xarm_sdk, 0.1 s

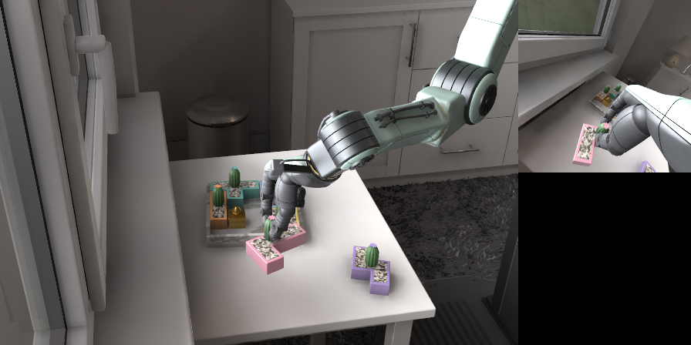R 625 227 148, 24 4 -97, 14 -99 -1, 6, tips 19 38 149, 21 74 150, 8 52 78, -14 50 70. Base. Camera 819 1171 851, -15 -84 -53, -98 18 0
arm.set_servo_cartesian([625.1, 226.7, 147.8, -179.7, -13.9, 8.1])
arm.set_gripper_position(47)
arm.move_thumb(19.4, 37.8, 148.6)
arm.move_index(20.9, 74.5, 149.9)
arm.move_middle(8.3, 52.1, 77.9)
arm.move_ring(-13.6, 49.8, 70.0)
base.move(0.0, 0.0, 0.0)

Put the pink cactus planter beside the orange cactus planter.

arm.set_servo_cartesian([627.6, 213.4, 158.7, -179.7, -14.1, 19.3])
arm.set_gripper_position(0)
arm.move_thumb(20.6, 46.5, 146.2)
arm.move_index(22.6, 66.0, 147.2)
arm.move_middle(8.2, 53.1, 76.7)
arm.move_ring(-13.6, 50.2, 69.0)
